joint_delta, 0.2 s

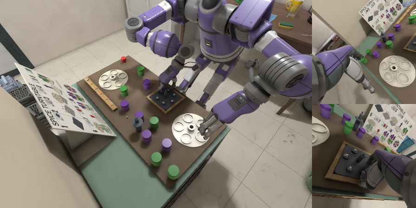R joints 116 11 -100 122 48 -107 125, 417 35 29, -1 0 -100, 96 -28 -1, 9, tips 18 30 106, 18 65 107, 7 44 69, -10 41 62. L joints 88 73 -29 102 85 -81 0, 525 363 202, 0 0 -100, -93 38 -1, 96, tips 15 12 123, 21 -106 124, 4 -106 125, -13 -107 122. Torso joints 309. Base. Camera 845 431 652, -41 -47 -79, -73 68 -3

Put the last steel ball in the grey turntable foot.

R523500497504521508507501t500500500i500499500m500500504r500500503 L501500500500500499500500 B500500500
